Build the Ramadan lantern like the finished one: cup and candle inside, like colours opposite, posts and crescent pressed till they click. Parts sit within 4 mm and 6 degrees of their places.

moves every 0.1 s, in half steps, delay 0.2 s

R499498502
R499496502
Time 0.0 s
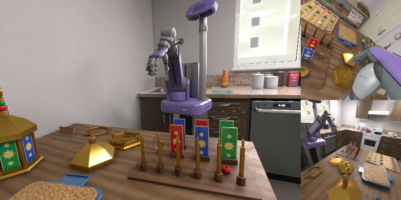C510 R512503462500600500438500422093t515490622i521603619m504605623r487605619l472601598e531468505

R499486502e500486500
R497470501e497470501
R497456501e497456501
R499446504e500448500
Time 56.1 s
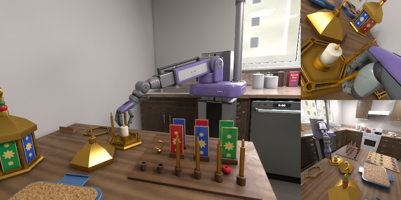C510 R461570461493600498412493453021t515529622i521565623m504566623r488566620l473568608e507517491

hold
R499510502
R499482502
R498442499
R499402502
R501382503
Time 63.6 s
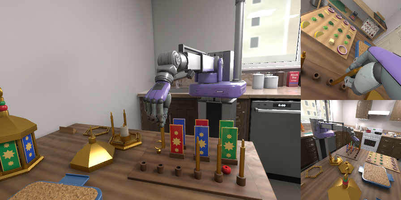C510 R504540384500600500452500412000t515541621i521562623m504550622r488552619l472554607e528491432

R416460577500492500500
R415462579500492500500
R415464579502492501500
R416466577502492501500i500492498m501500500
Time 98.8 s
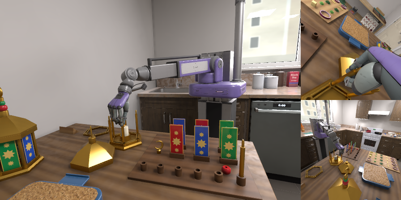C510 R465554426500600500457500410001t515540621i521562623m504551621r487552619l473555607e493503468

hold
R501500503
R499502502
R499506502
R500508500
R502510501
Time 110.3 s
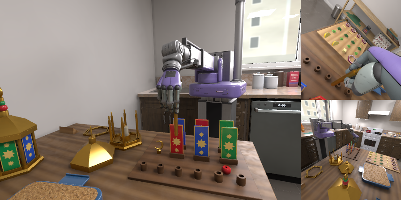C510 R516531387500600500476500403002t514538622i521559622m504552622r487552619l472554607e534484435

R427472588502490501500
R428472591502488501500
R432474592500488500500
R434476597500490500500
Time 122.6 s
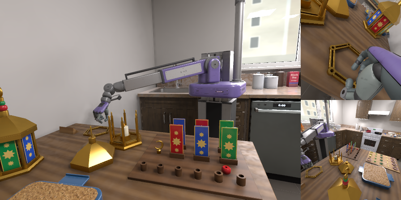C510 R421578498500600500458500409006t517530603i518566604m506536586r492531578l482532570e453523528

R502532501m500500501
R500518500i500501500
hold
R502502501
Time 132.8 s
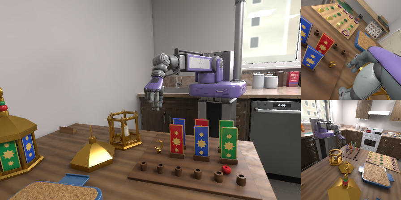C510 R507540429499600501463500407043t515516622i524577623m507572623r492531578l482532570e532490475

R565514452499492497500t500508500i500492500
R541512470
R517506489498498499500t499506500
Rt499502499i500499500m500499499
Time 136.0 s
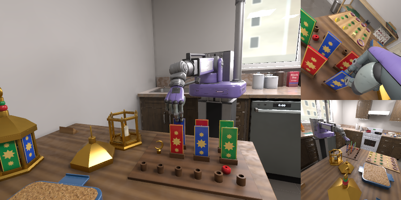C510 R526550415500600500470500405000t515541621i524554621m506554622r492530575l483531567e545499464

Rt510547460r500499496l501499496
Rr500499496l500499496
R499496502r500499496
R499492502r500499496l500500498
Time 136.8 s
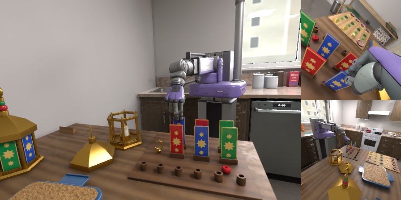C510 R526548415500600500470500405000t515541621i523553621m506553622r492528566l483531558e545498464

R467406513500514500500
R443406521500524500500
R423416529500532500500
R409426532500540500500
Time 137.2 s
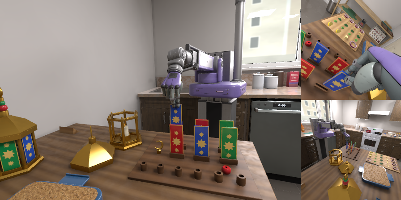C510 R522533417500600500464500407000t515541621i523553621m506553622r492528565l483531557e544487464

R401438536500542500500
R394448537500546500500
R392456539500546500500
R389460540499548502500
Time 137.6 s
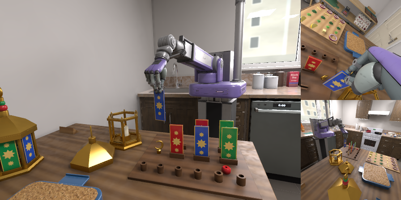C510 R504519423500600500441500419000t515541621i523553621m506553622r492528564l483531557e535475466

R388466542501548503500
R388470542502550501500
R385474540502550501500
R385480540499550502500
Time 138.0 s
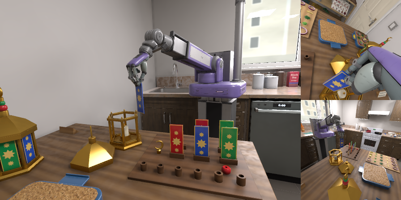C510 R483511430500600500418500442000t515541621i523553621m506553622r492528564l483531557e522468467

R385488538499550502500t510547461m497473481l501500500
R389496540501548503500
R404508535502542501500
R429518525502530501500
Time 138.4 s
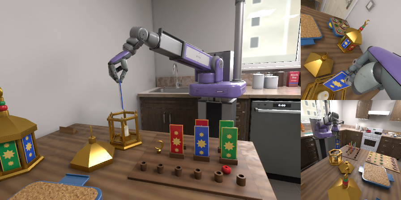C510 R461508438501600499404501473000t515541621i523553621m506553622r492528564l483531557e507464466

R458520516501518503500
R484512509501508503500
hold
hold
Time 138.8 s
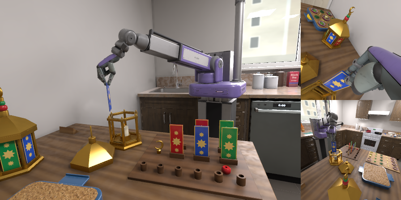C510 R448511442500600500400500491000t515541621i523553621m506553622r492528564l483531556e495465464

hold
R500508500
R500518500499502502500
R500524500
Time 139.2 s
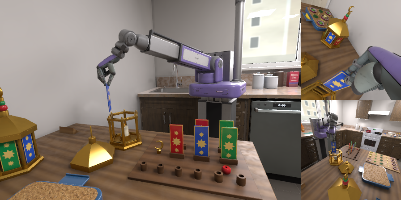C510 R448511442500600500400500491000t515541621i523553621m506553622r492528564l483531556e494466464

R499522502501502503500
R499514502
R501506503499500502500
hold
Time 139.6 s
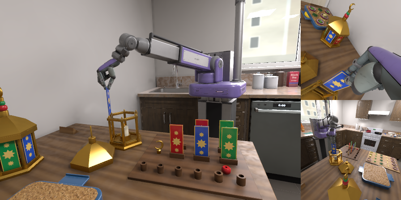C510 R447516442499600501400499493000t515541621i523553621m506553622r492528564l483531556e495470463

R501498503
Rt510547462m497473480
hold
R501500503
R501502503
R501504503
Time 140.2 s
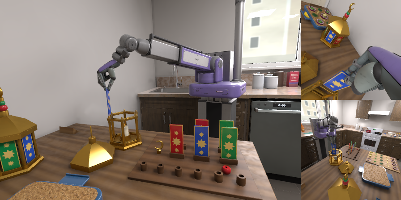C510 R447516442498600500400498493000t515541621i523553621m506553622r492528564l483531556e495471463

R502504501
R502506501
R501506503
hold
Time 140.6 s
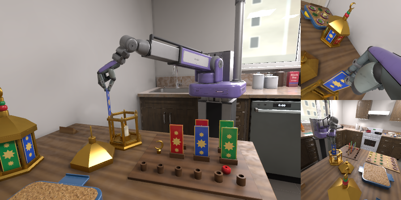C510 R448517442498600500400498492000t515541621i523553621m506553622r492528564l483531556e495472463

hold
hold
R502518501
R502538501
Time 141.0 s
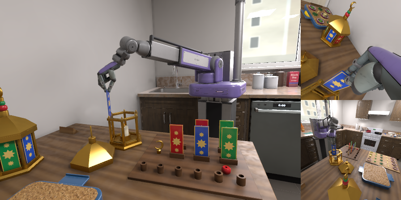C510 R448519442498600500400498492000t515541621i523553621m506553622r492528564l483531556e495473464

R499562502
R499574502
R499584502t509546463
R501580503
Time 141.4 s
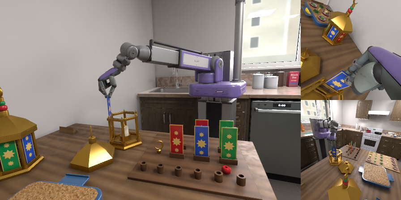C510 R447527442498600500400498493000t515541621i523553621m506553622r492528564l483531556e495479463

R501566503
R501548503
R499526502
hold
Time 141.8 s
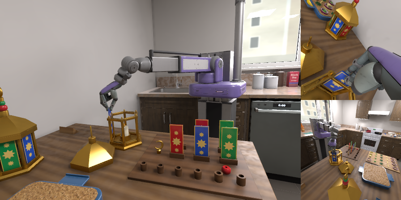C510 R447542442498600500400498492000t515541621i523553621m506553622r492528564l483531556e495492464

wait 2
R503498503498500499500
hold
R501506503498500499500
R501512503
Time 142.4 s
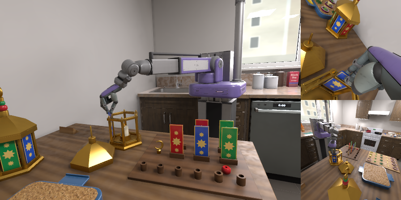C510 R447545442498600500400498492000t515541621i523553621m506553622r492528564l483531556e495495464

R501510503
hold
hold
Rt506538475i495479490m498478486
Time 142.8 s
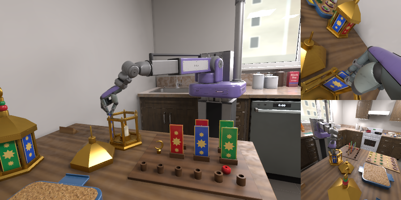C510 R447546442499600499400498492000t515541621i523553621m506553622r492528564l483531556e495496464

Rt502514494i498493497m499492496r500500499
Rt500499500i500501500m500501500r500500501
Rr499500500
Rr500500499
Rt500500499i500500501m500501499r500500499
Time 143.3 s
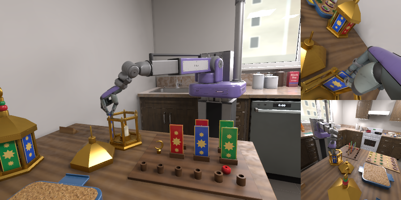C510 R447546442499600499400499492001t515539622i523555621m506555623r493528565l483531557e495496464

Rt500498499i500502501m500503500
Rt500494500i500506502m500507500r500500503l500499503
Rt500493500i500507501m500508500l499500505
Rt500495501m500505501r499502507l499501510
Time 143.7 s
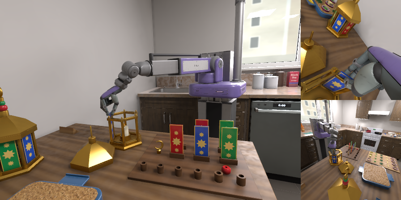C510 R448546442499600499400499493005t515537621i524557622m506557622r493528565l483531557e495496464

Rt500499500m500501500r499501506l499501507
Rr499501505l500501503
R501496503t500501500r500501503l500501502
R502480501r500501503l500501502
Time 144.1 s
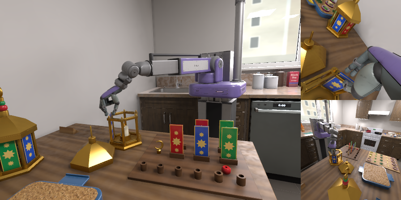C510 R448546442499600499400499493016t515532622i524563623m506563623r492529573l482531565e495496464

R508462496500496500500r500502504l500501505
R533456480500484500500
R563462464500472500500
R587474449500460500500
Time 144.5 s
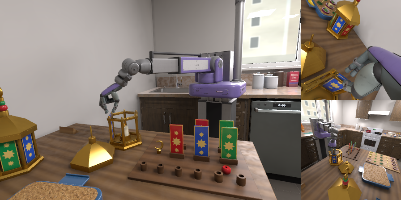C510 R448542441499600499400499491015t515532622i524563623m506563622r492531577l482532569e496494464

R597482445500454500500
R601488440501452498500
R605492437501452498500
R605498437499452497500
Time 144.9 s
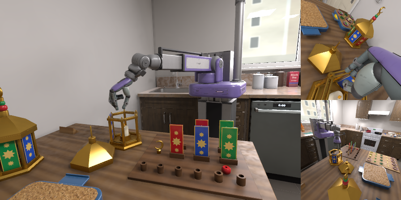C510 R465537431499600499406498465015t515532622i524563623m506563622r492532578l482532570e507489463

R604500438498450499500
R604502438499450497500
R604504438501450498500
R604508438501452498500
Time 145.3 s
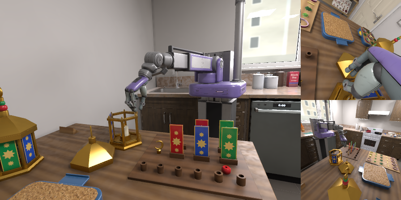C510 R486537419499600500423499436015t515532622i524563623m506563622r492532578l482532570e520489459

R602510438498452499500
R600512437498452499500
R597514440499454497500
R579516453501462498500
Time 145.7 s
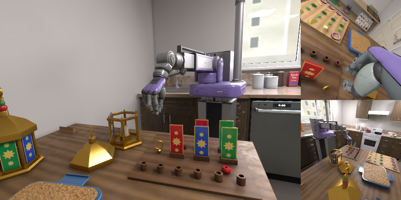C510 R506539406499600500448499415015t515532622i524563623m506563622r492532578l482532570e531490453

R557518468501472498500
R530512483
hold
hold
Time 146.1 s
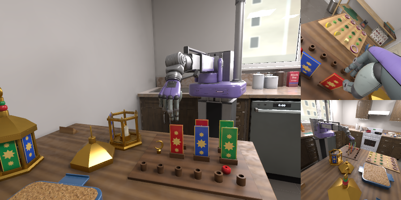C510 R520542398499600501469500405015t515532622i524563623m506563622r492532578l482532570e539492447

hold
hold
hold
R499500504
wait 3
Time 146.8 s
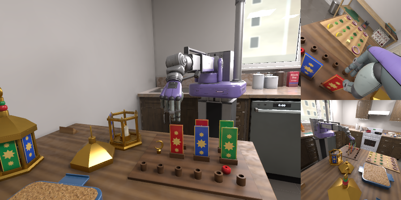C510 R521543397500600500469500405015t515532622i524563623m506563622r492532578l482532570e539493446

R499514502
R499530504
R499536504
R499528502
R501516503
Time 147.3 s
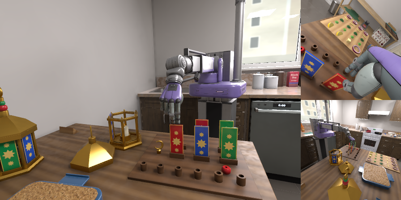C510 R521546397500600500469500405015t515532622i524563623m506563622r492532578l482532570e539495446

hold
hold
R499498502t500501500i500497499
Rt500504501i500494499m500496501
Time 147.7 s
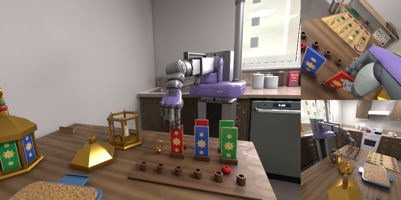C510 R521550397500600500469500405015t515532622i524563623m506563622r492532578l482532570e539499446

Rt500504500i500496499
Rt500504500i500499500m500496500
Rt500505500i500499500m500494500
Ri500496499
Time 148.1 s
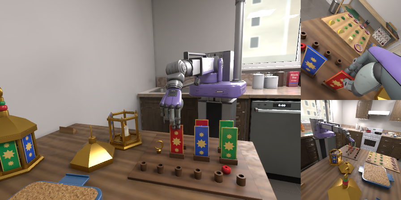C510 R521550397500600500469500405008t515536622i524558622m506559623r492532578l482532570e539499446

Rt500504500m500495500
Rt500500499i500496499m500499500
Rt501510496i499496499m500494497r500499499
Rt505531483i497486495m498484491r500499496l501499498
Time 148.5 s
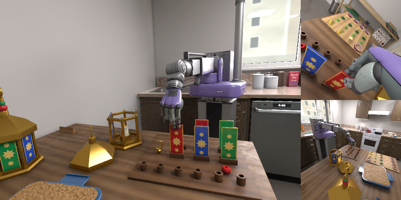C510 R521550397500600500469500405002t515538623i524556621m506555624r492532578l482532570e539499446

Rt509546466i495477489m497475483l501499496
Rt510549459i494474486m496472480r500499496l502499496
Rm495472480r500499496l502500496
Ri494474486r500499496l502500496
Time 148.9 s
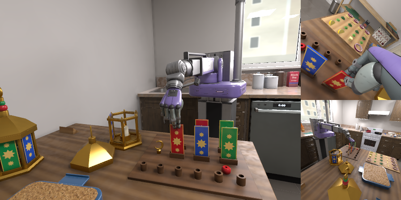C510 R521550397500600500469500405000t515541621i523553621m508553623r492531575l482531567e539499446

Rt511548459m497471480r500499496l501499496
Rr500499496l501499496
Rr500499496l500499496
R499494502r500499496
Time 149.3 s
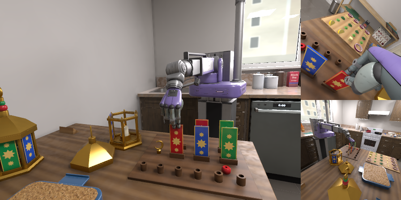C510 R521550397500600500469500405000t515541621i523553621m506553623r492529571l484531562e539499446

R499486502r500499496l500500498
R499472502
R499458504r500500497l500501499
R493440512
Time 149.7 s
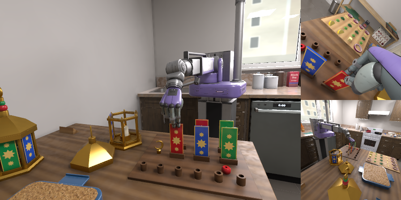C510 R520549397500600500469500405000t515541621i523553621m506553623r492528567l483530558e539498446

R483424523
R467420543500502500500r500501498
R452424561500504500500
R441432572500504500500
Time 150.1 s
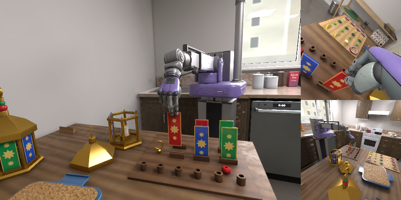C510 R518536400500600500469500405000t515541621i523553621m506553623r492528565l483531557e538489448

R435440578500504500500
R434448580500504500500
R433452582500506500500
R433456584500506500500
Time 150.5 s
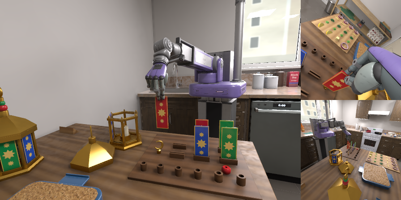C510 R507524414500600500467500406000t515541621i523553621m506553623r492529564l483531557e530478459

R430458585500506500500
R430462585
R430466585502504501500
R429470587502506501500
